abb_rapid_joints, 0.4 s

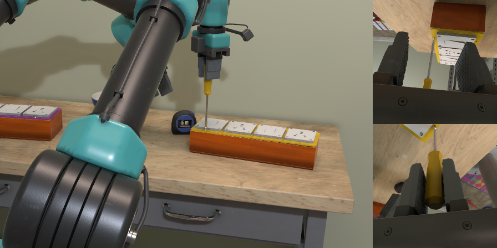R joints -25 62 51 -19 77 -121, 769 19 216, 0 0 -100, -46 -89 0, 20. L joints -4 54 62 13 67 -91, 761 163 147, -4 -53 -85, 100 -2 -4, 57. Camera -400 -595 506, 82 48 -31, 51 -86 3
T_ROB_R: MoveAbsJ [-25.4,61.6,50.6,-18.6,77.3,-121.3], vmax, fine, tool0;
T_ROB_R: g_MoveTo 20.5;
T_ROB_L: MoveAbsJ [-4.0,53.5,61.7,13.1,67.1,-91.4], vmax, fine, tool0;
T_ROB_L: g_MoveTo 56.7;

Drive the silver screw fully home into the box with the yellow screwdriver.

T_ROB_R: MoveAbsJ [-25.4,61.3,51.6,-18.7,76.7,-72.3], vmax, fine, tool0;
T_ROB_R: g_MoveTo 0.0;
